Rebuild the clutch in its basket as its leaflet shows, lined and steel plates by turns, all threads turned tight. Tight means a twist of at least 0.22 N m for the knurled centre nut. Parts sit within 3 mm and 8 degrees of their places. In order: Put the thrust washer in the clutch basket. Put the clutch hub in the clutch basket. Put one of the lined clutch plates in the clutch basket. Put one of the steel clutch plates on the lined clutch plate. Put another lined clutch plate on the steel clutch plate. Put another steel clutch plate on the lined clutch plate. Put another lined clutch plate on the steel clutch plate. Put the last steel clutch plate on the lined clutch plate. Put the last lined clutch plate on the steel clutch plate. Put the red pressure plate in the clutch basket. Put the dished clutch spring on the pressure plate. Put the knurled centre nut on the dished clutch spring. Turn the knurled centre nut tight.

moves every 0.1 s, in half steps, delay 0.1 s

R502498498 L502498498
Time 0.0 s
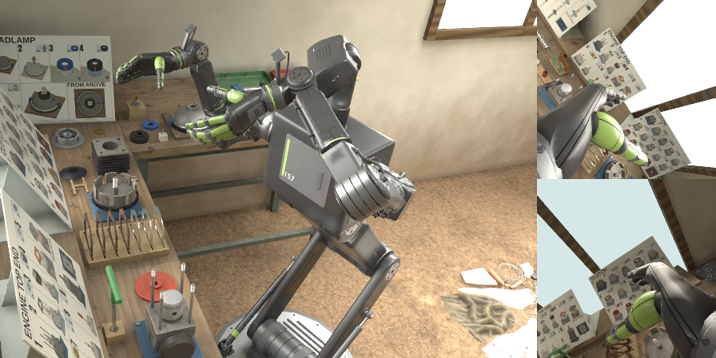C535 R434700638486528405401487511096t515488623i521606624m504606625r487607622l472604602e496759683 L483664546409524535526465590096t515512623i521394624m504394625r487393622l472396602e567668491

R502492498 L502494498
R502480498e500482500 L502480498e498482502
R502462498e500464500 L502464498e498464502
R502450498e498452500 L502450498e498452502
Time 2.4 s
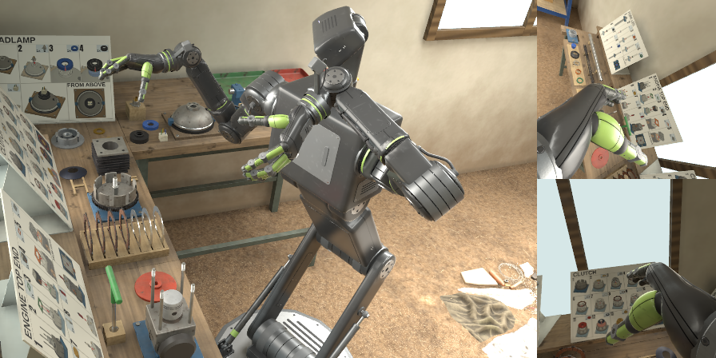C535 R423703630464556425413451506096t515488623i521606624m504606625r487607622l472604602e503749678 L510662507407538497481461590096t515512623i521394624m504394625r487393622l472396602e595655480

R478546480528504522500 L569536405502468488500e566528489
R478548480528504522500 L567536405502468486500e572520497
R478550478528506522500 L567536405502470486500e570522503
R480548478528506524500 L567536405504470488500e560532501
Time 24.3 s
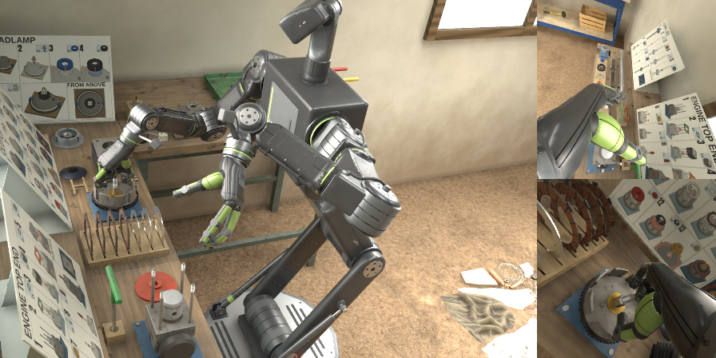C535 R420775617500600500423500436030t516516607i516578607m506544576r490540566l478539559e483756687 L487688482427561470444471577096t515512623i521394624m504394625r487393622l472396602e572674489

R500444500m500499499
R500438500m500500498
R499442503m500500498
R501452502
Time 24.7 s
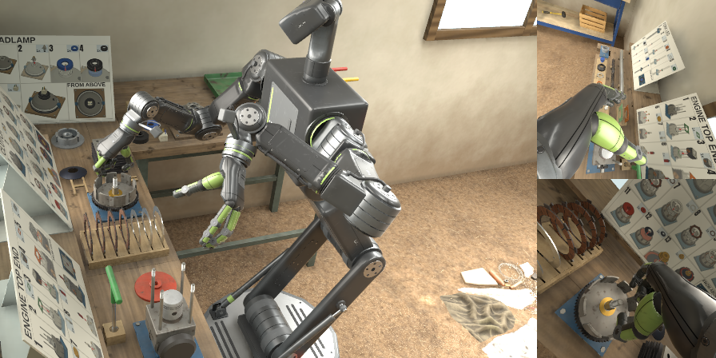C535 R420763617500600500423500436030t516516607i516578607m506544575r490540566l479539560e479755685 L487688482427561470444471577096t515512623i521394624m504394625r487393622l472396602e572675489

R501468502
R501484502
hold
hold
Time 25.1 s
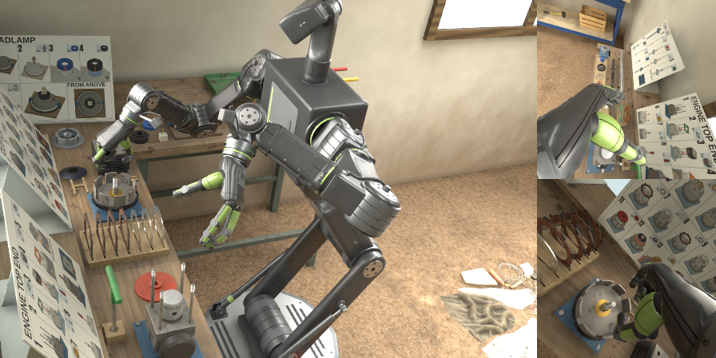C535 R420758617500600500423500436030t516516607i516578607m506544574r490540566l479539560e475752684 L487688482427561470444471577096t515512623i521394624m504394625r487393622l472396602e572675489

hold
Rt500499501i500501502m500500501
Rt501496508i500507510m499501511
Rt503487515i502517517m498514535
Rt499478515i504523514m499537547
Rt498478508i506518506m501558538
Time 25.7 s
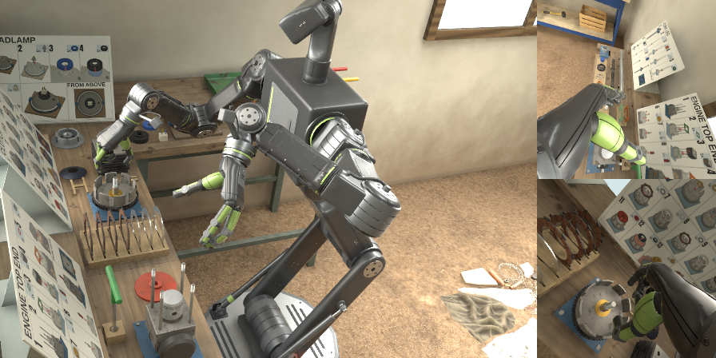C535 R420758617500600500423500436047t518508619i516592622m505548598r490540566l479539560e475752683 L487688482427561470444471577096t515512623i521394624m504394625r487393622l472396602e572675489

Rt499486502i506508500m502545517
Rt499494499i504503499m502527502
Rt499497499m500512499
Rm500507500
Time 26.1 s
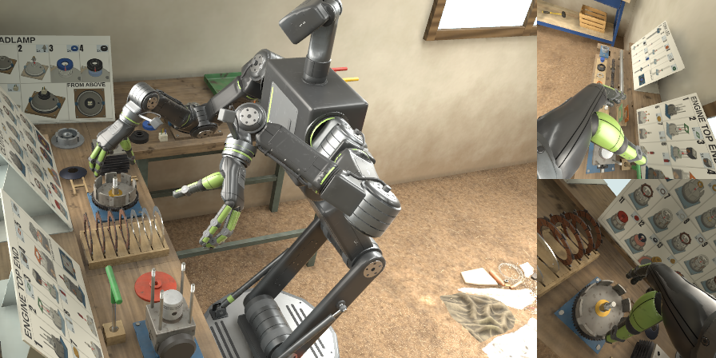C535 R420758617500600500423500436096t516489623i523605624m507601625r490540566l479539560e475752683 L487688482427561470444471577096t515512623i521394624m504394625r487393622l472396602e572675489

hold
hold
hold
R483498528500508500500t500505502i500495502m500495500
R465498557500516500500
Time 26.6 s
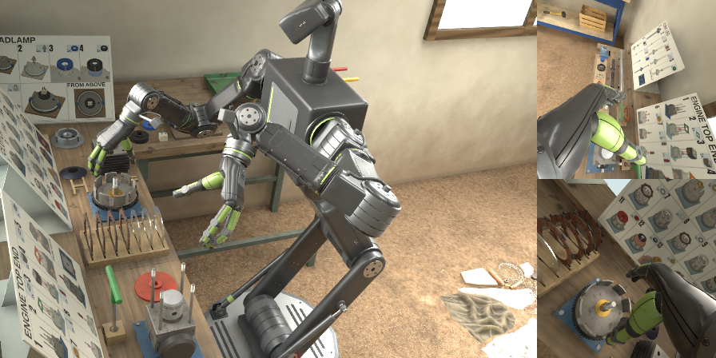C535 R420758617500600500423500437096t515488623i523606624m506606625r490540566l479539560e475752684 L487688482427561470444471577096t515512623i521394624m504394625r487393622l472396602e572675489

R451498576500520500500i500496501
R447498582500522500500
R445498587500524500500
R443498588500524500500
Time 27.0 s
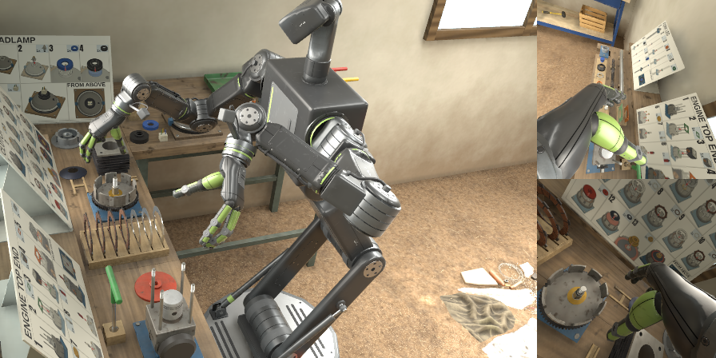C535 R409758633501600500414501449093t515493624i523601625m506602625r490540566l479539560e475750690 L487688482427561470444471578096t515512623i521394624m504394625r487393622l472396602e572675489

R444498585501524502500
R446498585501524502500
R444498585501524502500
R444498585501524502500
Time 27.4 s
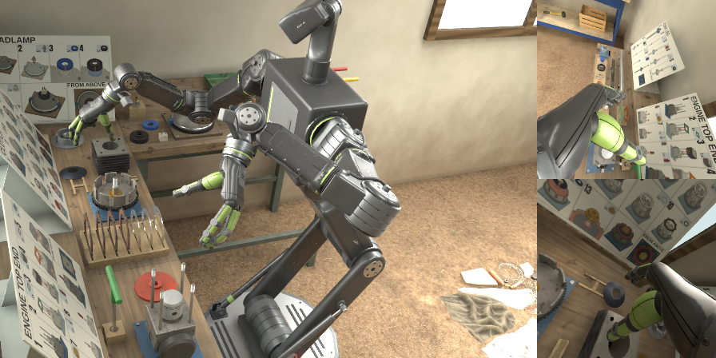C535 R396758651501600500406501466093t515493624i523601625m506602625r490540566l479539560e475747696 L487688482427561470444471578096t515512623i521394624m504394625r487393622l472396602e572675489

R446502585501524502500
R448508584501524502500
R447514582501522502500
R447520582501522502500
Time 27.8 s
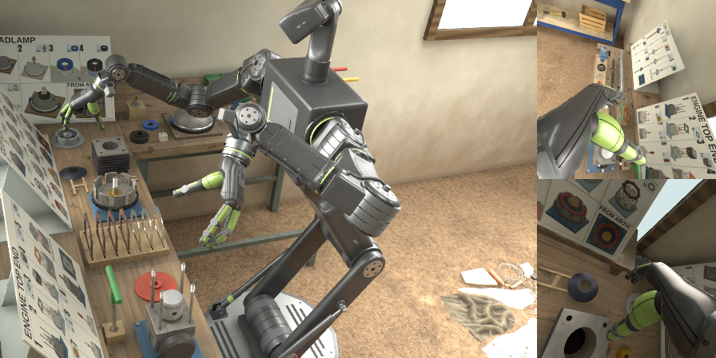C535 R384760669501600500402500483093t515493624i523601625m506602625r490540566l479539560e472743699 L487688482427561470444471578096t515512623i521394624m504394625r487393622l472396602e572675489

R450524583501524502500
R451528580501522502500
R451530576501522502500
R457530569503520501500
